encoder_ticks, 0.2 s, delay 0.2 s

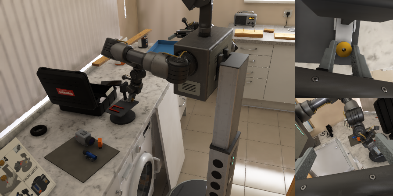R joints -3 58 35 135 -52 46 -89, 337 -276 1356, 14 99 -7, 97 -15 -17, 110. L joints 97 1 -126 106 -56 -22 5, 502 45 1029, 34 -4 -94, -13 -99 0, 27. Torso joints 924. Base. Camera -428 1258 1927, 48 -72 -51, -85 -53 -5
2019,2711,2445,3586,1451,2571,1040,110,3156,2057,619,3257,1413,1793,2107,27,924,0,0,2048

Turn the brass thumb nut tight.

2018,2711,2445,3587,1451,2571,1038,110,3151,2164,610,3276,1576,1827,1567,37,924,0,0,2048
